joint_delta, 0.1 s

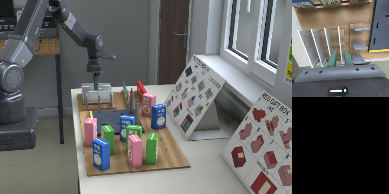R joints -47 46 87 0 47 48, 452 326 903, 0 0 -100, -1 -100 0, 24. Torso joints 493. Base. Camera 285 -1617 1575, 20 92 -35, 98 -20 2

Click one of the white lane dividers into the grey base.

R501507502500492499491 B500500500
